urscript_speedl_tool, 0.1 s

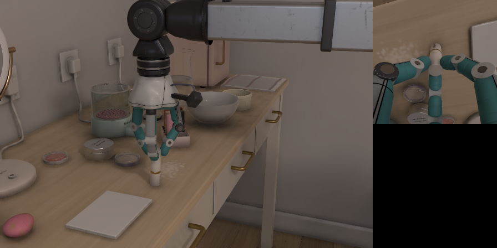R -59 324 791, 0 100 0, -91 0 -42, 14, tips 0 -14 147, 14 8 146, -13 8 146. Camera 398, 0 32 95, 100 0 0

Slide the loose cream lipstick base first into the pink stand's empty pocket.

speedl(in_tool([0.000, 0.000, 0.000, 0.00, 0.00, 0.00]), a=5)
rq_move(255)
set_thumb([0.000, 0.000, 0.000])
set_index([0.000, 0.000, 0.000])
set_middle([0.000, 0.000, 0.000])
